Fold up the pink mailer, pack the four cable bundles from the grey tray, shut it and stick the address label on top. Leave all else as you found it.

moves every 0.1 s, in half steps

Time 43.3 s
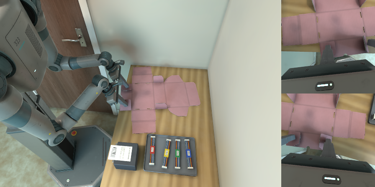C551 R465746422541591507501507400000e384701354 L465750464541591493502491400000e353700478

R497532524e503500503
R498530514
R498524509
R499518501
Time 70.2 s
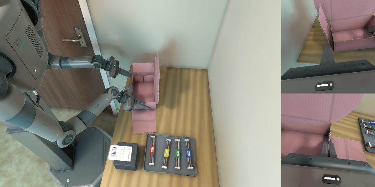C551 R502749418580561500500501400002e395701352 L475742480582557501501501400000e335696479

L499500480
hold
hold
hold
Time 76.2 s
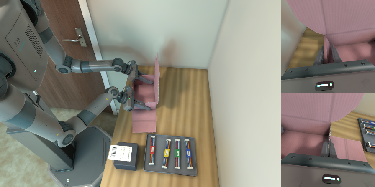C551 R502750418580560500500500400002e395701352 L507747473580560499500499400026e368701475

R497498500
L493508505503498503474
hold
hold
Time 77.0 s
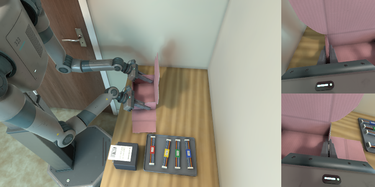C551 R502750418580560500500500400002e395701352 L507747474579561499500498400011e368701475

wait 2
L497504500
L496500502509500502500
hold
L496504502
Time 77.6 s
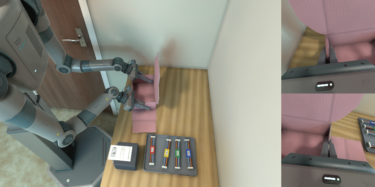C551 R502750418580561500500500400002e395701352 L507747474579561500500499400010e368701475

L496520502511500502500
L497536503514500502510
L498540506520500499500
L502536507525498493500
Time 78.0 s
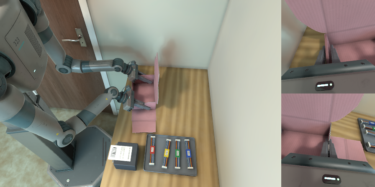C551 R501750418580560500500500400002e395701352 L506749475578562502499504400020e369701474

L507522507523500486500
L507518507523500480504
L507516507
hold
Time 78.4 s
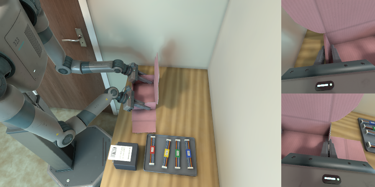C551 R501750418580560500500500400002e395701352 L506749475579562506497513401025e369702473

L507510501499494483500
L504504498489494488500
L502496494481492488500
L504488490477494490491
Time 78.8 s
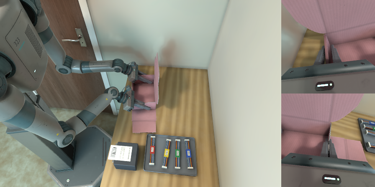C551 R502750418580560500500500400002e395701352 L506748475579562503499507400022e369702474

L504488490481496491500
L504488496490496491485
hold
hold
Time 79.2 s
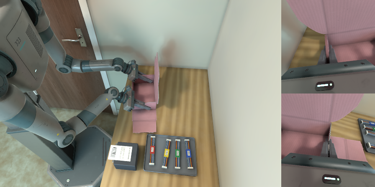C551 R502749418580559500500500400002e395701352 L507748474579561500500500400009e368701475

hold
hold
L501510499505500494500
L501524501511500494510
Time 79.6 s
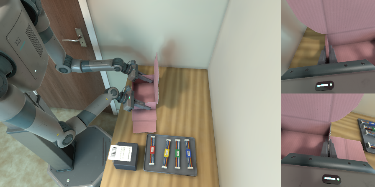C551 R502750418580559500500500400002e395701352 L507748474579561500500501400009e368701475

L502526504518500492504
L503524508522498487504
L502518507522498487500
L502516507519498485500
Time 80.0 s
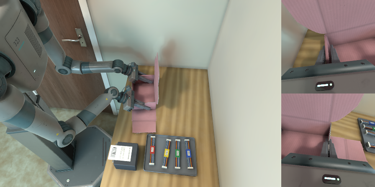C551 R502750418580560500500500400002e395701352 L507748475580560505499510401019e369702473

L502516504515498486500
hold
hold
hold
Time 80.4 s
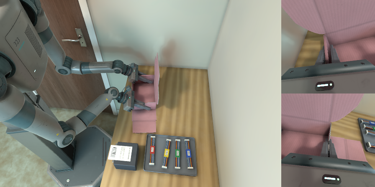C551 R502750418580560500500500400002e395701352 L507748475580560506497513401019e369702472

hold
L503520505505496486506
L502520504
L500514503498494487500
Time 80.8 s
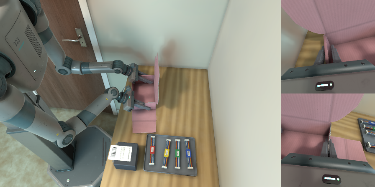C551 R502750418580560500500500400002e395701352 L507748475580560507498514401025e369702472

L499506499490494491500
L500496494480494493500
L498488490474496493491
L499486492
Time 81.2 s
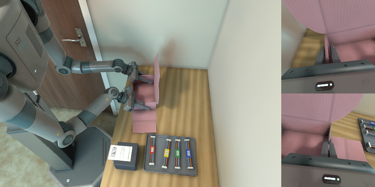C551 R502750418580560500500500400002e395701352 L507748474579561502500504400016e369702473

L500486494488498492500
hold
hold
hold
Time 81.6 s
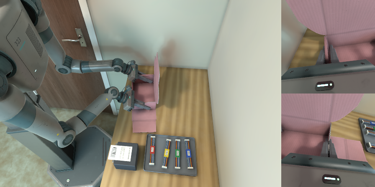C551 R501750418580561501501500400002e395701351 L507747474580559501501500400016e368702474

L499498499500500497484
L499498499
hold
hold
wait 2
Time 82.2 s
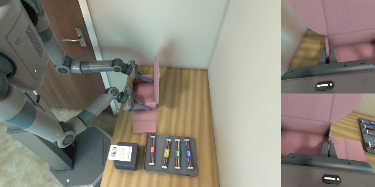C551 R502750418580560501501500400002e395701351 L507747474581559501501500400009e367701474

R499498501500500500524
hold
R499500499
hold
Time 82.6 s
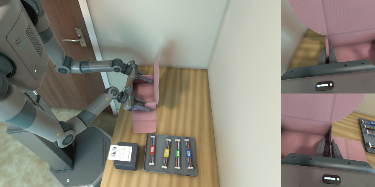C551 R502750419580560501501500400026e395701352 L507747474581558501501500400009e367702474

R491492498
R479478497
R456456498499500499500
R432430499496500499500e453506490
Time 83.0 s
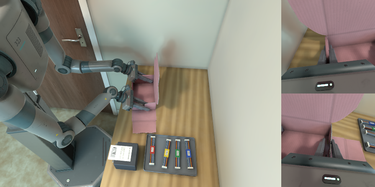C551 R499747418580560501501500400026e393701351 L507747474581558501501500400009e367702474

R409408500494500498500e439506491 L499496499499500501500
R398394501494502498500e433506494 L499494499
R391402487494502498500 L497490500496500502500
R389424466493502496500 L497484500494502500500
